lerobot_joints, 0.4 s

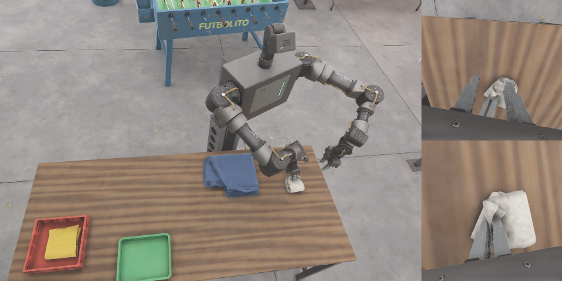R joints 66 -10 -114 85 -58 -47 109, 434 93 845, 42 16 -89, 87 -36 34, 7. L joints 84 34 -104 100 -69 -1 29, 488 221 960, -8 -12 -99, 82 -58 1, 39. Torso joints 868. Base. Camera 717 -806 2239, -44 36 -82, 55 83 8
{"right_j1.pos": 66.1, "right_j2.pos": -10.0, "right_j3.pos": -113.8, "right_j4.pos": 84.8, "right_j5.pos": -58.2, "right_j6.pos": -46.9, "right_j7.pos": 109.0, "right_grip.pos": 6, "left_j1.pos": 83.9, "left_j2.pos": 34.2, "left_j3.pos": -103.9, "left_j4.pos": 99.9, "left_j5.pos": -69.5, "left_j6.pos": -1.0, "left_j7.pos": 29.4, "left_grip.pos": 36, "t1.pos": 868.2, "forward.pos": 0.0, "left.pos": 0.0, "turn_left.pos": 0.0}

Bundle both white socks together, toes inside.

{"right_j1.pos": 65.4, "right_j2.pos": -10.3, "right_j3.pos": -115.0, "right_j4.pos": 84.0, "right_j5.pos": -56.7, "right_j6.pos": -47.0, "right_j7.pos": 108.3, "right_grip.pos": 7, "left_j1.pos": 83.9, "left_j2.pos": 34.2, "left_j3.pos": -103.9, "left_j4.pos": 99.9, "left_j5.pos": -69.4, "left_j6.pos": -1.0, "left_j7.pos": 29.4, "left_grip.pos": 36, "t1.pos": 868.4, "forward.pos": 0.0, "left.pos": 0.0, "turn_left.pos": 0.0}
